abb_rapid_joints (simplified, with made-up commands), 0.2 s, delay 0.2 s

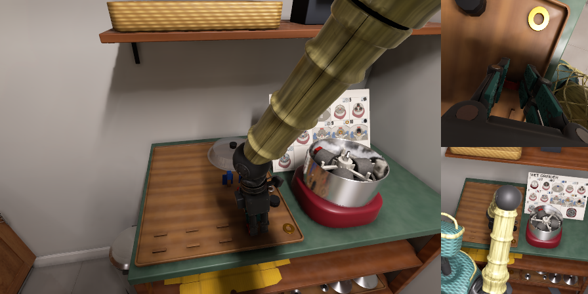R joints 151 -3 28 128 -38 -32 133, 538 -36 40, 4 -14 -99, -95 -30 0, 28. Torso joints 558. Base. Head 8 34. Camera 138 12 565, 82 11 -56, 14 -99 0
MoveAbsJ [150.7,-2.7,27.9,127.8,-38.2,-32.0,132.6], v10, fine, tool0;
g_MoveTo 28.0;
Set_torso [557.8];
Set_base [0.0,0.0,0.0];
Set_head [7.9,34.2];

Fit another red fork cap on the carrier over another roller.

MoveAbsJ [154.7,4.4,30.4,127.0,-38.5,-40.9,127.0], v300, fine, tool0;
g_MoveTo 0.2;
Set_base [-0.1,0.0,0.0];
Set_head [7.8,34.2];
